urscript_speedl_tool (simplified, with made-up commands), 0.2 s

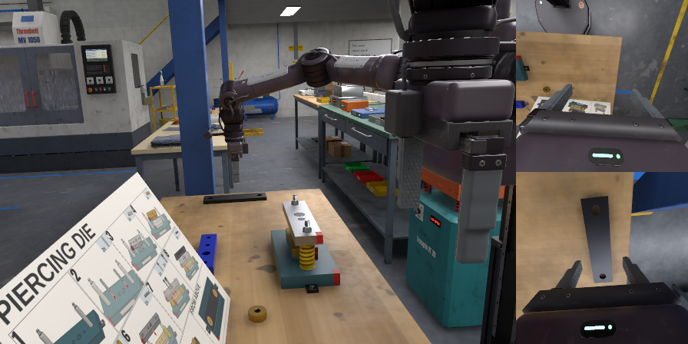R -89 346 1304, 0 100 0, -8 0 100, 76. L 153 134 332, 0 100 0, 2 0 -100, 110. Base. Camera 431, -1 25 97, 100 4 0

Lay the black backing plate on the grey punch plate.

right: speedl(in_tool([0.013, -0.007, 0.071, 0.00, 0.00, 0.00]), a=5)
right: rq_move(78)
left: speedl(in_tool([0.000, 0.000, 0.000, 0.00, 0.00, 0.00]), a=5)
left: rq_move(0)
set_base([0.000, 0.000, 0.00])
